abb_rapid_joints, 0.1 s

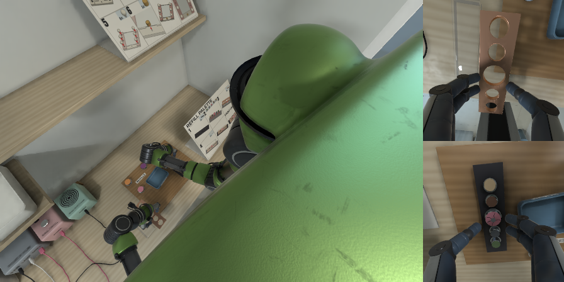R joints -14 4 83 -38 -95 -78, 473 -187 69, -1 2 -100, -3 100 2, 41, tips 0 -30 145, 12 28 147, -12 28 147. L joints -16 -18 107 39 -78 103, 335 79 86, 0 0 -100, 3 -100 0, 42, tips 0 30 145, 12 -30 146, -12 -30 146. Torso joints 762. Base. Camera 72 -51 969, 28 -38 -88, -80 -60 0
T_ROB_R: MoveAbsJ [-14.4,3.8,82.8,-37.9,-95.3,-78.1], vmax, fine, tool0;
T_ROB_R: g_MoveTo 41.1;
T_ROB_R: Set_thumb [0.0,-29.8,145.4];
T_ROB_R: Set_index [11.5,28.3,146.6];
T_ROB_R: Set_middle [-11.5,28.3,146.6];
T_ROB_L: MoveAbsJ [-16.1,-18.0,106.7,38.5,-77.6,103.2], vmax, fine, tool0;
T_ROB_L: g_MoveTo 42.3;
T_ROB_L: Set_thumb [0.0,29.6,144.6];
T_ROB_L: Set_index [11.5,-29.9,146.3];
T_ROB_L: Set_middle [-11.5,-29.8,146.4];
Set_torso [762.4];
Set_base [0.0,0.0,0.0];

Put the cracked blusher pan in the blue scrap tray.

T_ROB_R: MoveAbsJ [-14.4,4.1,81.8,-37.9,-94.7,-77.5], vmax, fine, tool0;
T_ROB_R: g_MoveTo 42.6;
T_ROB_R: Set_thumb [0.0,-30.7,145.5];
T_ROB_R: Set_index [11.5,29.1,146.7];
T_ROB_R: Set_middle [-11.5,29.1,146.7];
T_ROB_L: MoveAbsJ [-17.7,-23.9,110.7,38.4,-75.4,103.3], vmax, fine, tool0;
T_ROB_L: g_MoveTo 27.8;
T_ROB_L: Set_thumb [0.0,-2.3,131.6];
T_ROB_L: Set_index [11.5,-3.0,137.3];
T_ROB_L: Set_middle [-11.5,-2.8,137.5];
Set_base [0.1,-0.1,0.0];
